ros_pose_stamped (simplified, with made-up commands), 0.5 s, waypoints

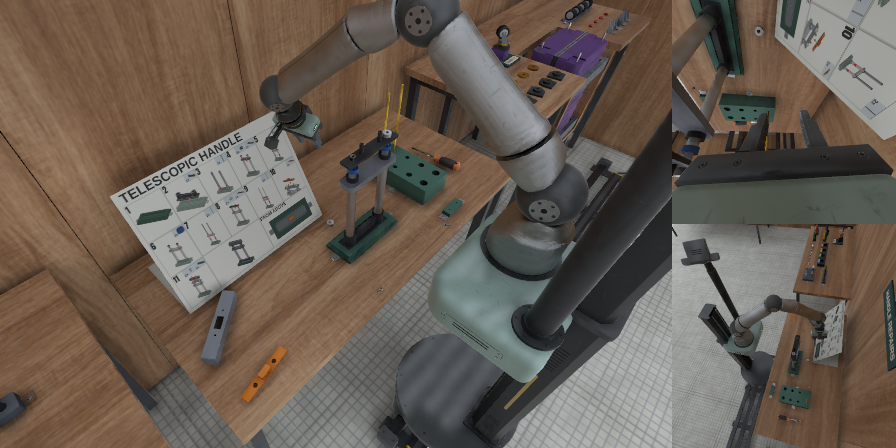R 621 60 987, 11 -49 -87, 97 24 0, 43. Base. Camera -45 653 1633, 46 -49 -74, -72 -69 0
pose: {position: {x: 0.6211, y: 0.0602, z: 0.9874}, orientation: {x: 0.597, y: 0.760, z: -0.162, w: 0.202}}
gripper: {position: 0.0425}
base: {forward: 0.0000, left: 0.0000, turn_left: 0.000}

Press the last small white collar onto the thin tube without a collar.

pose: {position: {x: 0.6094, y: 0.0566, z: 0.9381}, orientation: {x: 0.594, y: 0.754, z: -0.174, w: 0.220}}
